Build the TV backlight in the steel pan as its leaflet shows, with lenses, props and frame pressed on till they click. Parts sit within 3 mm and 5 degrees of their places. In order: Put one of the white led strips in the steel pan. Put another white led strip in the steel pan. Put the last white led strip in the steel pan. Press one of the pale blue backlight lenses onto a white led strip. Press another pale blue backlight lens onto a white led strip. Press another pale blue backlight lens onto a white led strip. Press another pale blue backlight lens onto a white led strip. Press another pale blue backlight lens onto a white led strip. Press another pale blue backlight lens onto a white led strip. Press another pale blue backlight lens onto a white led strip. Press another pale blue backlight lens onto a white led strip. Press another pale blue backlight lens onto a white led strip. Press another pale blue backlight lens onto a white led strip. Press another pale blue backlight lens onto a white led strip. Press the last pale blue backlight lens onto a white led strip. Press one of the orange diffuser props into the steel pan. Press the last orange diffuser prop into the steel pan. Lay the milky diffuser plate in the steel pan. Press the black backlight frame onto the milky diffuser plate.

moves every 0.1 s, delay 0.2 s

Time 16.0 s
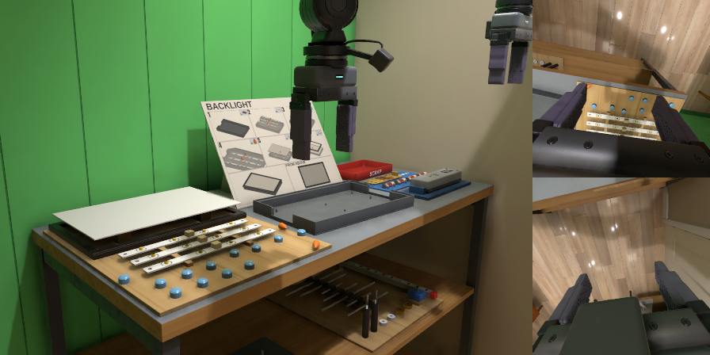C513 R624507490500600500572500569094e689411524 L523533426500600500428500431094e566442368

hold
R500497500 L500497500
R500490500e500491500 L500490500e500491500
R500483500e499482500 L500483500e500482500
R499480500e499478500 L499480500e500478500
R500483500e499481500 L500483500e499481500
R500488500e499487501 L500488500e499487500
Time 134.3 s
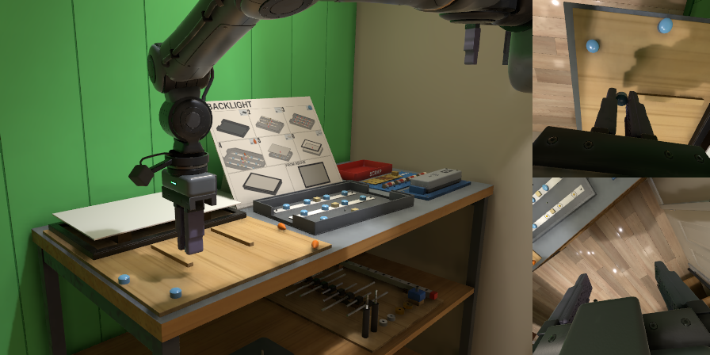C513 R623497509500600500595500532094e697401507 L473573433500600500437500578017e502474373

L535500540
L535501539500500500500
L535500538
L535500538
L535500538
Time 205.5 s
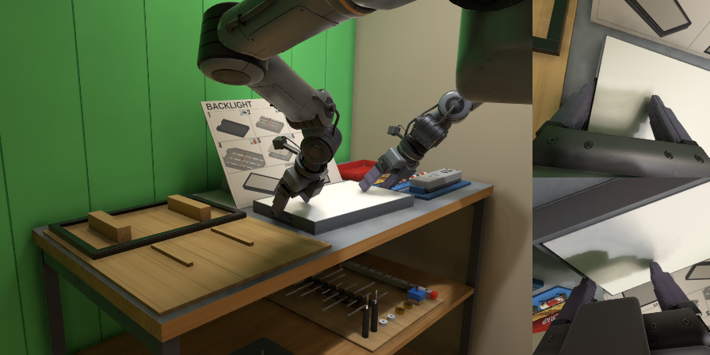C513 R573579552448577537424479439080e668479511 L514578512475577559576479561080e489492416

R485471490 L484472495
R473471480501499499460 L471472490500499501460
R462479472501499498460 L459479485499499502460
R460489470502499498460e466497515 L455489483498499502460
R458496469502499498500 L453495482498499502500
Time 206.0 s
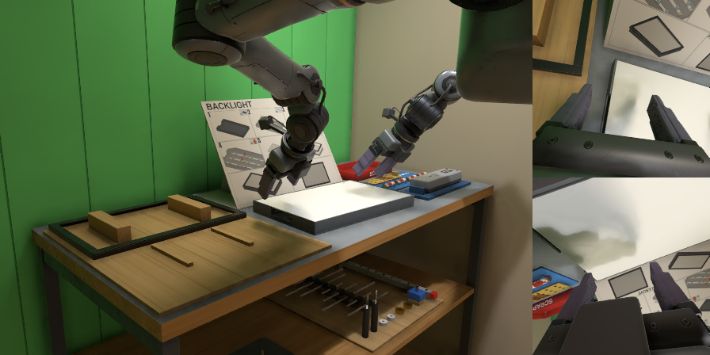C513 R563565545449577538424480438080e666476512 L502565508473577558576480562080e479484409

R458499469502499498460 L452498483498498502460e481491478
R458501468502499498468 L452500483497498502473e484491480
R458500468502498497500 L452501482497499503500e485491480
R458500469502498497500 L453501482498499503500
R458500469502499498500 L452500482498499502500
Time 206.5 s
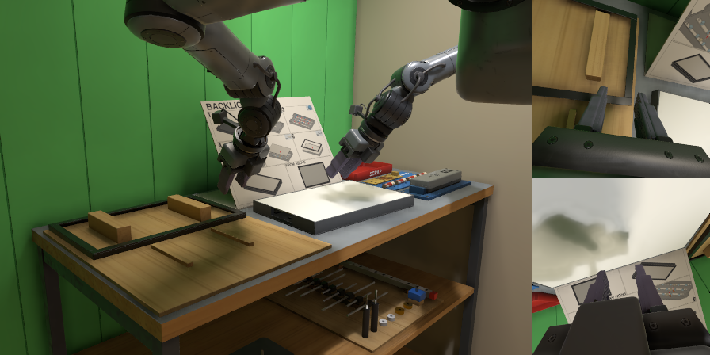C513 R540564527451578539425486435040e640476520 L476564498468578554575486564040e469479397

R458500468502499498500 L452499482498498502500
R458501468502499497500e439504493 L452500482498498502500
R458500469502499497500e440503489 L453501482498499502500
R457499469502499498500e443505484 L452500482498499503500
R456501473502499498500e446506480 L452500482498498503500
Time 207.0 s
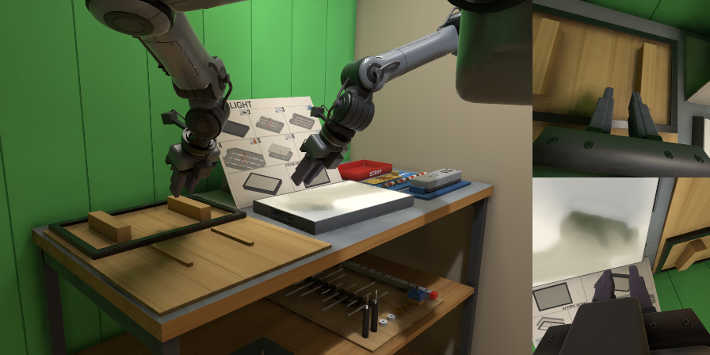C513 R516564510454578542426492433024e608479518 L449564489464579550574492567024e463477387

R454501480502499498500e450505477 L453500483498498502500
R452500496502499497500e457502478 L452499483498499502500
R452499512502499497500e465499480 L453500483498499503500
R456499526502499498500e474497484 L453501482
R461501534 L454503483499499501500
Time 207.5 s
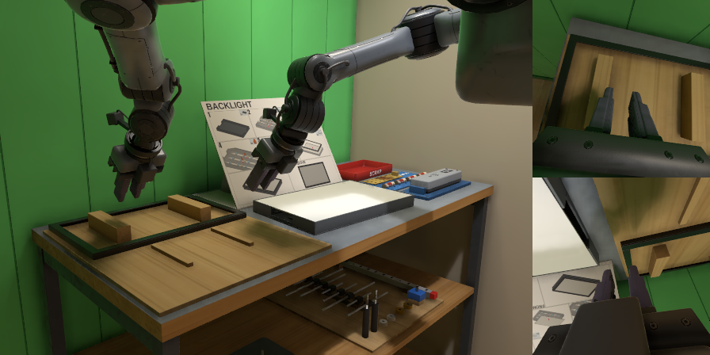C513 R490564505457579544427498431024e582481506 L422564479459579546572498569024e460476380

R463506537501499500500 L454508483499499501500
R467511535 L459512485
R478517524 L472517489
R490521513 L487519495
R498515506 L497513499
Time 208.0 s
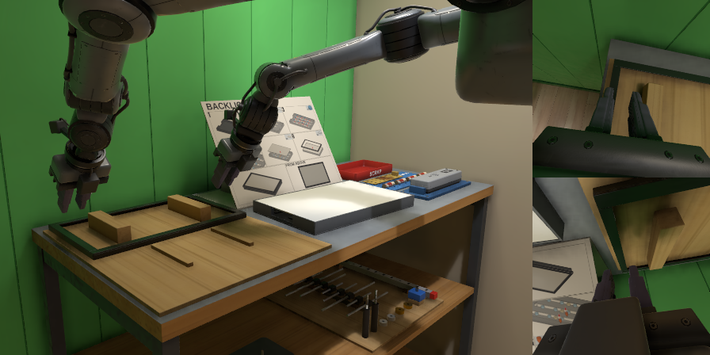C513 R471569522457579544428500431024e570485496 L399569471457579544572500570024e461481381

hold
hold
L500500500
R500502500 L501502500
R501509500 L501509500
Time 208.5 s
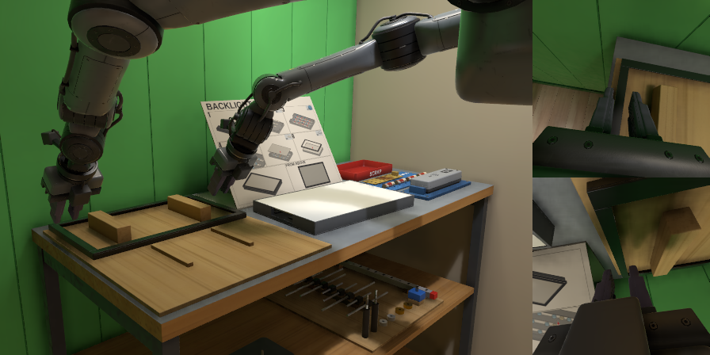C513 R471573523457579544428500430024e569487495 L398573471457579544572500570024e461483382

R502517499 L501516501
R503519500 L501518501
R501516500 L500516500
R499509500 L499508500
L500503500
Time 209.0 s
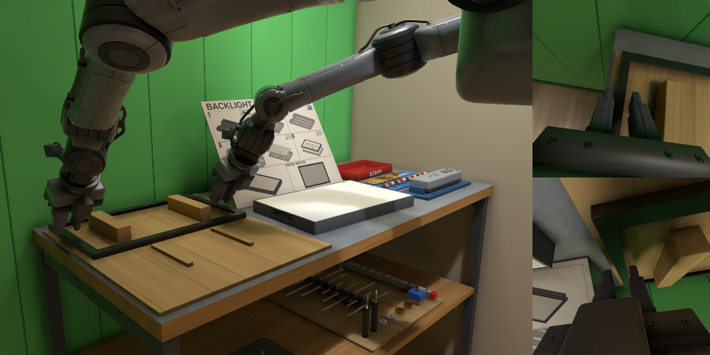C513 R471580523457579544428500430024e569491493 L399580471457579544572500570024e464488384

R500500500 L500500500
R500499501500500500476 L500500500500501500476
hold
hold
hold
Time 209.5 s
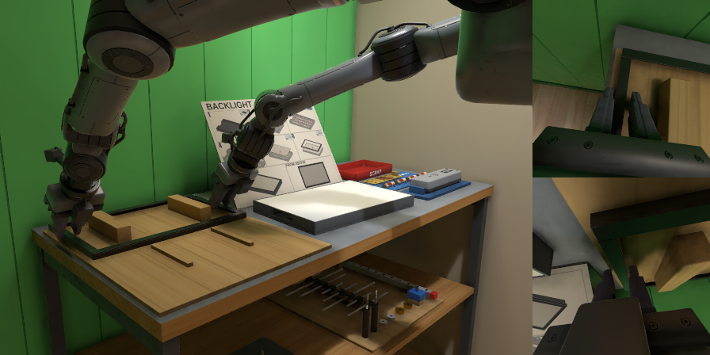C513 R471581523457579544428500430024e569492492 L399581471458579545572500569024e464489384

hold
hold
L500499500
R501496500 L500496500
R501491500 L500491500
R500484500 L500484499
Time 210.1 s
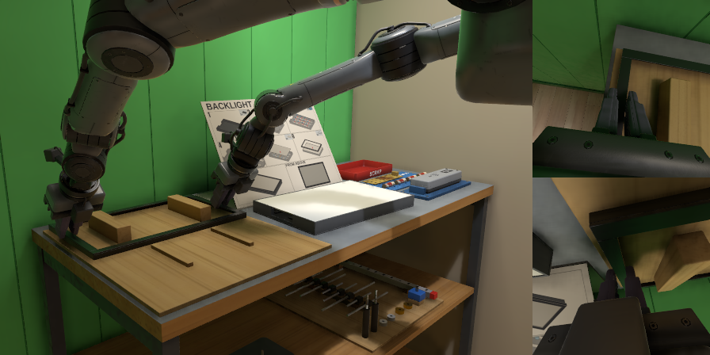C513 R471581523457579544428500430015e569492493 L399581471458579545572500569015e463488384

R503479497 L503478497
R511475489 L511474488e487475476
R521476478 L521476478e486471463
R529485470500500499500 L529485470
R533494466 L533495466500500499500
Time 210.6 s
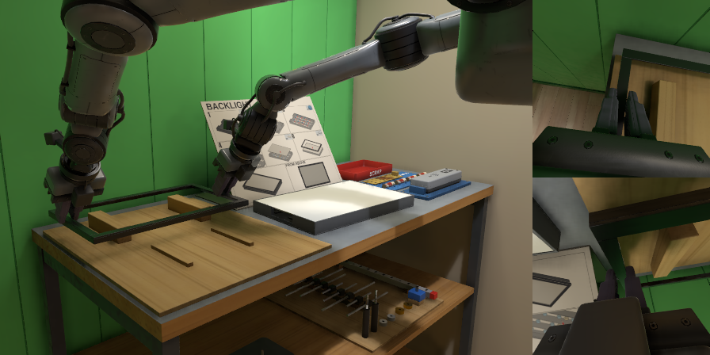C513 R474570519457578545428500431015e574484500 L402570467457578545572500569015e458477373

R536501465 L535501464
R535502464e513502510 L535501464
R535502464499500500500e510502507 L534501465
R537502466e509504505 L535502468500502499500
R541502476500501500500e512504507 L538502479e501497477
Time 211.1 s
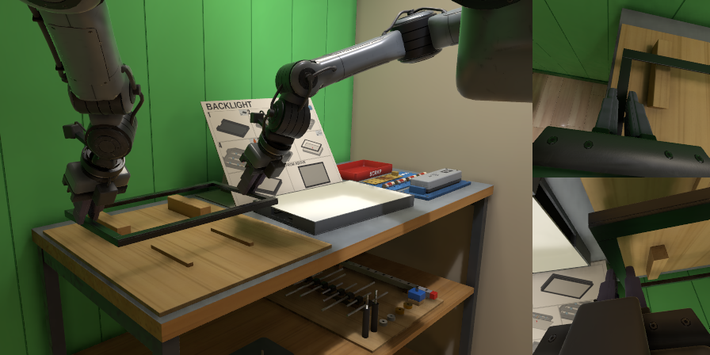C513 R493567500457578545428500431015e582483506 L420567448457579544572501570015e455473350

R545502489 L542502493e501499494
R544501509500501499500 L542501512500502499500e498500512
R541501524500501499500 L539501527e499502530
R538501533500501499500 L536500536501502500500e500504538
R537501534500502499500 L535500538501502500500e503504542
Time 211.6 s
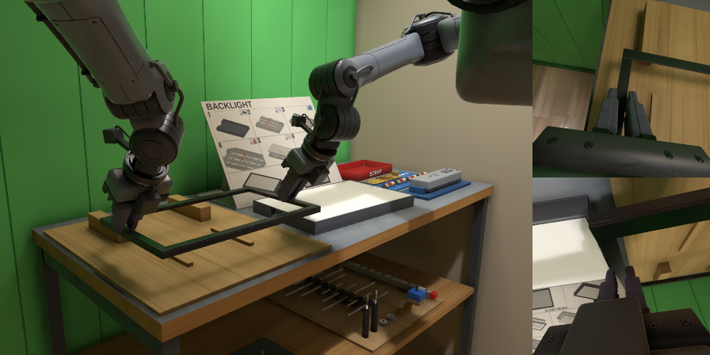C513 R515568494458578545426500432015e596483514 L442568444458579545573501568015e455473351

R537501533 L534501537500502499500e504504543
R536501534500502500500 L533500537500502499500e507504543
R536501535 L534499537
R536500535500502499500 L534499537501502499500
R536500534 L534500537
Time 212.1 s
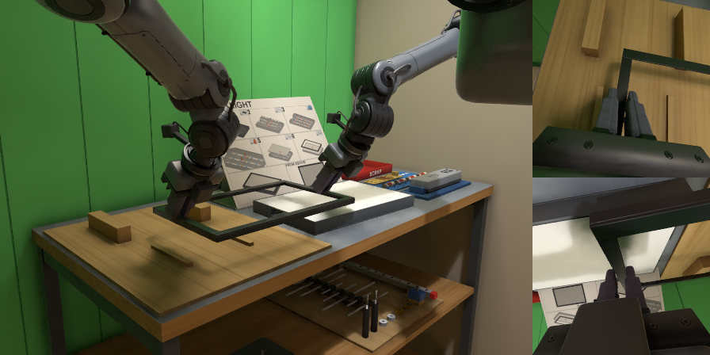C513 R536568513459579546425500434015e625479521 L461568465459579546575500566015e459476376

R535501534500502500500 L533500537500502500500
R536501535e547493493 L534499537
R536500535501502500500 L534499537
R536500534 L534499537501502500500
R536500533500502499500 L534500536501502499500
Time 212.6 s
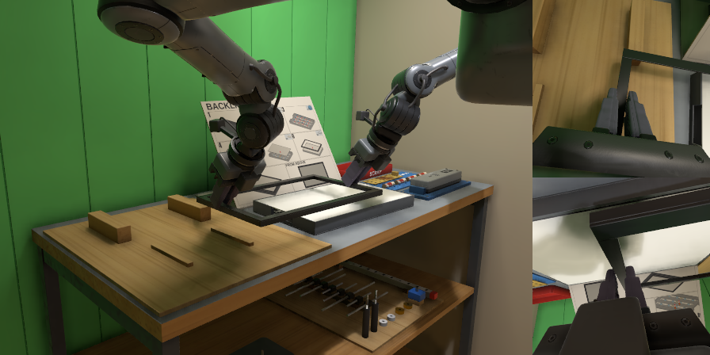C513 R556568532460579547424500435015e652476518 L480568485460579547577501564015e470480398

R534501533 L533501534e529503533
R530502532 L530501531e530503530
R523504524 L523503523e523507520
R515506515501502500500 L515505514
R506505506 L506504506
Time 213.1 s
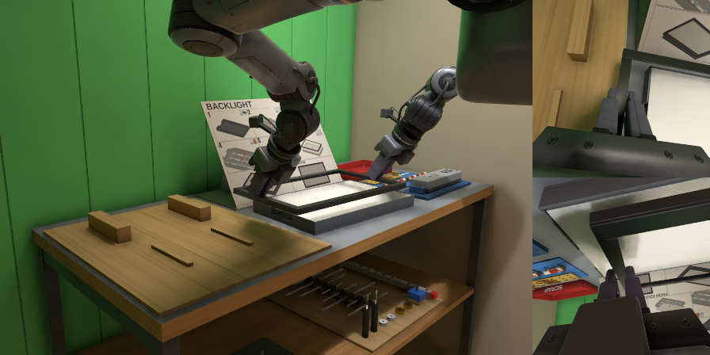C513 R574568549461579547423500437015e669475511 L498568504461579548578500563015e485484415

R502501502
hold
R500500501
R501501502 L501500501
R509503510 L509502509
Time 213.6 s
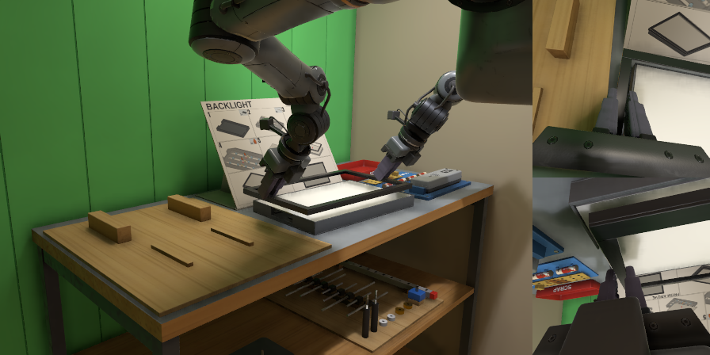C513 R577570552462579548422500437015e670475510 L501570506461579548578500563015e487485416

R516505516 L516505516
R513507513498501500500 L513505513499501499500
R504509504497501500500 L504505505497501499500
R498509500498501500500 L498505500
R499507500 L499506499
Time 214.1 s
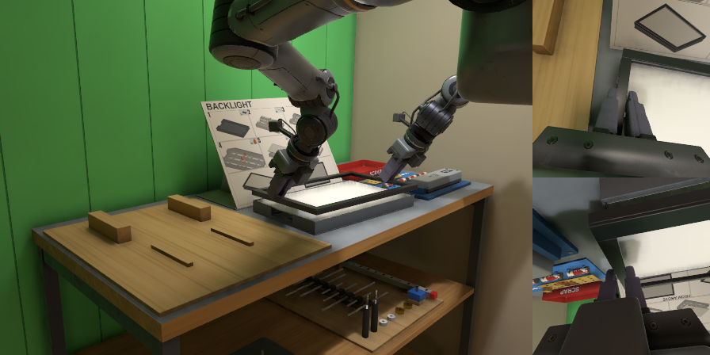C513 R582573557462580546422499437015e671476509 L505572511462580546578501562015e494487421

R500504499 L499504499500500500500
R498501498 L498502497
R497500498500500499500 L497503497501500499500
R499500499501501499500 L499505499
R501500498 L501503498
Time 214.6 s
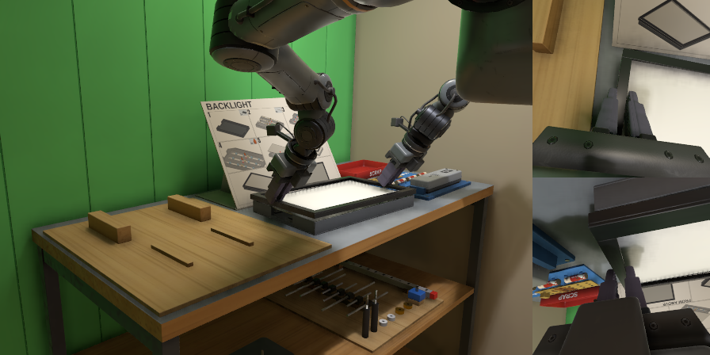C513 R581575556462580546422499437015e670476510 L504574510462580546578501562015e493488420

R503501497500500500500 L503501496
R502502498501500501500 L502502497501500501500
R501504499 L501503499502500501500
R501504500501500501500 L500504499
R500504500 L500504500500500500500
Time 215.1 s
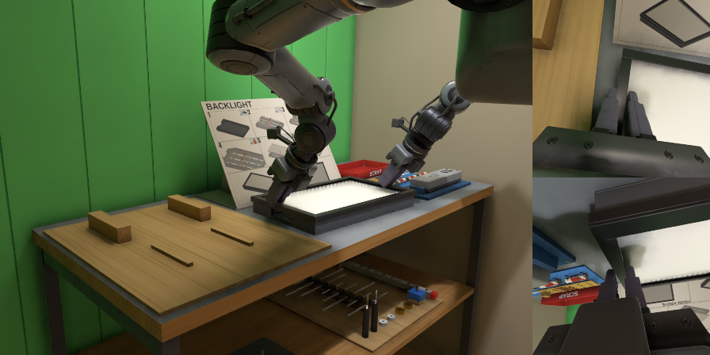C513 R582576555462579548422500438015e671477510 L505576510462579548578500563015e493489419

hold
hold
R500500500
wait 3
R500499500500500500510 L500499500500500500510
R500499500500500500509 L500499500500500500509
hold
hold
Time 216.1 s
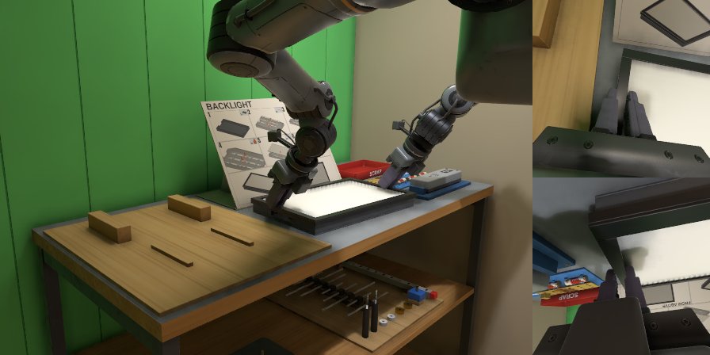C513 R582577555462579548422500437015e670477510 L505577510462579548578500563015e493489419

hold
hold
R500499500 L500499500
R500495500 L500495500
R499491500 L501491501
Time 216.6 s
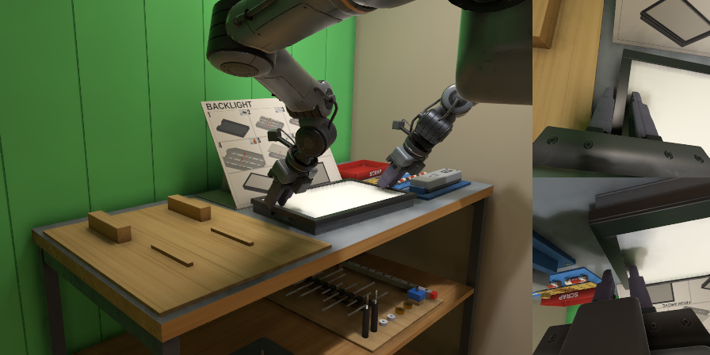C513 R582577555462579548422500437024e670477510 L505576510462579548578500563024e493489419

R494493496 L506493506
R490498492 L511498509
R493502494 L509502506
R497504497 L503504502
R499505499e496497503 L499505500
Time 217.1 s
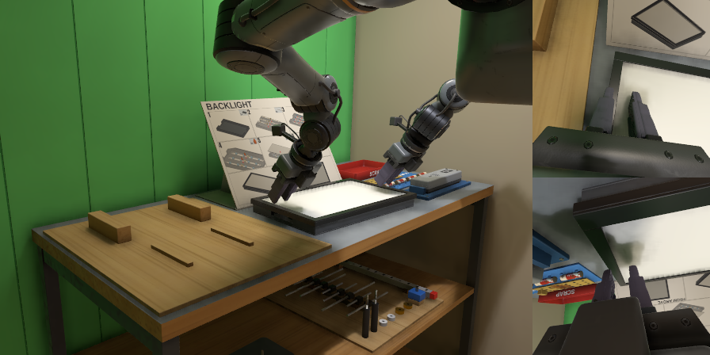C513 R579574553462579548422500437024e669477510 L508574512462579548578500563024e496489422

R500505500e495499502 L500505500
hold
hold
hold
R500505500 L501505500
R500508500 L501509500
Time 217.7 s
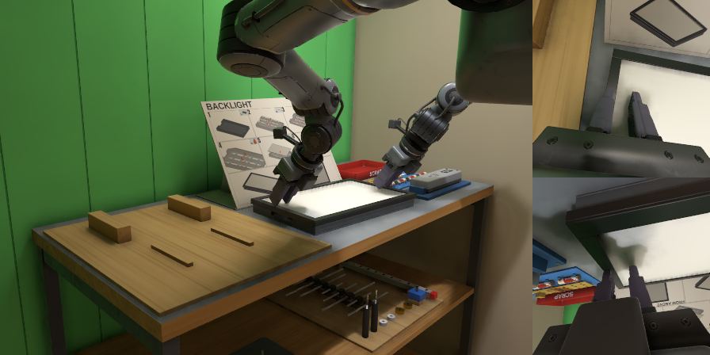C513 R578576553462579548422500437024e668477511 L508576512461579548578500563024e496490422

R501509500
R501508500499499500500
L501508500500500499500
hold
R501506500 L500506500
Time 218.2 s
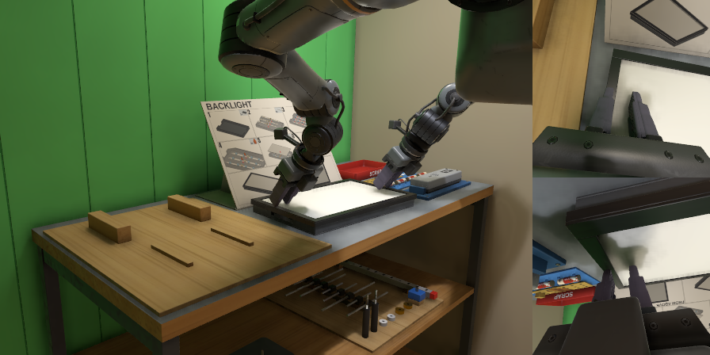C513 R578576553461578548422500437024e668477511 L508576512460578548578501563025e497490422

R501498500 L500496500
R501486500 L500483498
R502468499 L499466493
R504457496 L496455487e481474492
R507455492 L494455479e479472489
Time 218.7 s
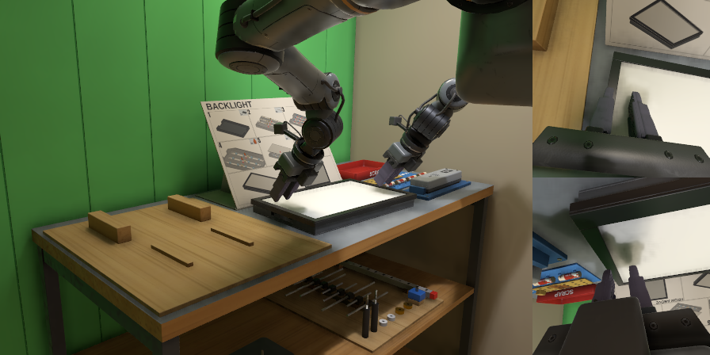C513 R579569552461579548422500437024e672475509 L508568511461579548578500563024e494486421

R510457490 L493459474e476478485
R510467490 L493469475e482482486
R508477492 L494478481e487483490
R504488496 L497489489e494489495
Le499496499
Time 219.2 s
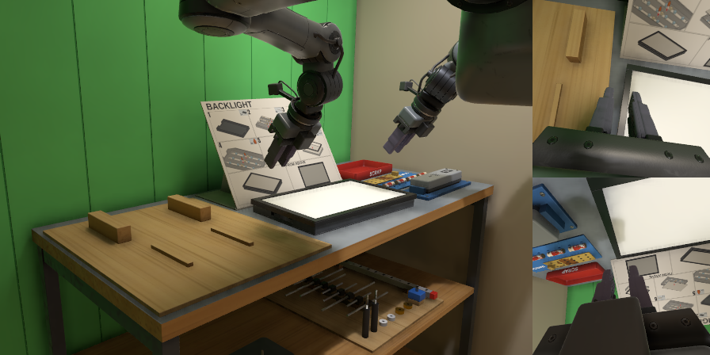C513 R584549548461579548422500437024e682472502 L505549499461579548578500563024e483474414

L500500500
hold
hold
hold
hold
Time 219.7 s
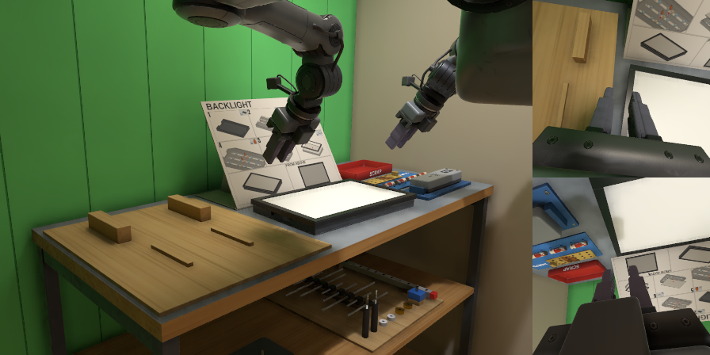C513 R584548547461579548422500437024e683472502 L504548498461579548578500563024e483473414

hold
hold
hold
hold
hold
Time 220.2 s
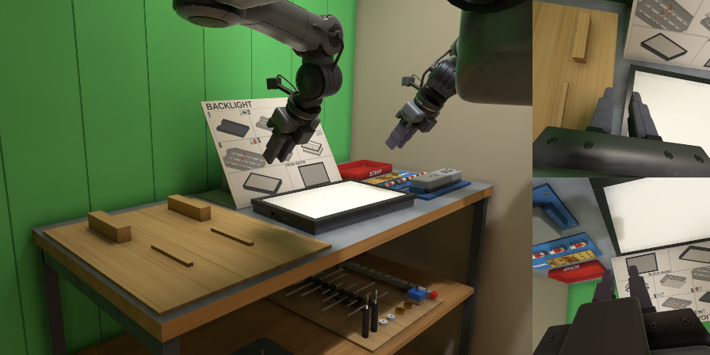C513 R584548547461579548422500437024e683472502 L504548498461579548578500563024e483473414

hold
hold
hold
hold
hold
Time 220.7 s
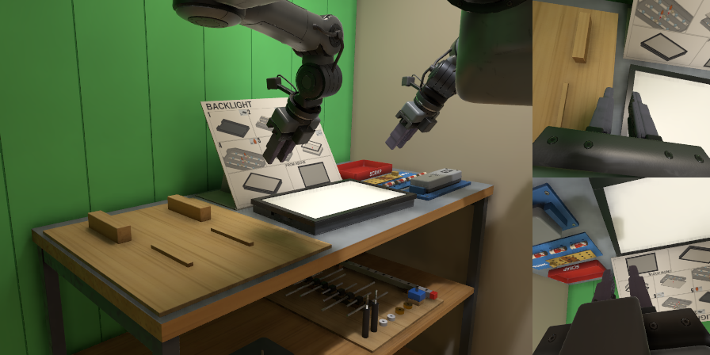C513 R584548547461579548422500437024e683472502 L504548498461579548578500563024e483473414

done
